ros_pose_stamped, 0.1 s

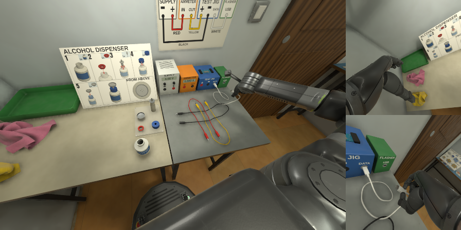R 428 -595 56, 19 -8 -98, 42 -89 16, 2, tips 18 34 105, 18 59 108, 7 45 63, -10 43 56, -22 42 51. L 460 383 480, 0 0 -100, -100 0 0, 96, tips 15 12 123, 21 -106 124, 4 -106 125, -13 -107 122, -28 -104 102. Base. Head -24 48. Camera 101 -32 512, 55 -27 -79, -40 -92 3
right_pose: {position: {x: 0.4283, y: -0.5946, z: 0.0556}, orientation: {x: 0.969, y: 0.223, z: 0.085, w: 0.062}}
right_gripper: {position: 0.0023}
right_thumb: {thumb_x: 0.0178, thumb_y: 0.0344, thumb_z: 0.1049}
right_index: {index_x: 0.0185, index_y: 0.0586, index_z: 0.1083}
right_middle: {middle_x: 0.0066, middle_y: 0.0449, middle_z: 0.0628}
right_ring: {ring_x: -0.0102, ring_y: 0.0426, ring_z: 0.0559}
right_little: {little_x: -0.0218, little_y: 0.0416, little_z: 0.0514}
left_pose: {position: {x: 0.4602, y: 0.3828, z: 0.4800}, orientation: {x: 0.707, y: -0.707, z: 0.001, w: 0.001}}
left_gripper: {position: 0.0960}
left_thumb: {thumb_x: 0.0150, thumb_y: 0.0120, thumb_z: 0.1231}
left_index: {index_x: 0.0211, index_y: -0.1057, index_z: 0.1242}
left_middle: {middle_x: 0.0040, middle_y: -0.1062, middle_z: 0.1253}
left_ring: {ring_x: -0.0125, ring_y: -0.1069, ring_z: 0.1215}
left_little: {little_x: -0.0281, little_y: -0.1044, little_z: 0.1022}
base: {forward: 0.0000, left: 0.0000, turn_left: 0.000}
head: {pan: -0.414, tilt: 0.838}

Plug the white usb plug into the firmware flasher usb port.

right_pose: {position: {x: 0.4371, y: -0.5995, z: 0.0505}, orientation: {x: 0.990, y: 0.082, z: 0.074, w: 0.084}}
right_gripper: {position: 0.0000}
right_thumb: {thumb_x: 0.0198, thumb_y: 0.0526, thumb_z: 0.0958}
right_index: {index_x: 0.0234, index_y: 0.0367, index_z: 0.0904}
right_middle: {middle_x: 0.0066, middle_y: 0.0450, middle_z: 0.0627}
right_ring: {ring_x: -0.0103, ring_y: 0.0428, ring_z: 0.0556}
right_little: {little_x: -0.0211, little_y: 0.0407, little_z: 0.0522}
left_pose: {position: {x: 0.4601, y: 0.3828, z: 0.4800}, orientation: {x: 0.707, y: -0.707, z: 0.002, w: 0.001}}
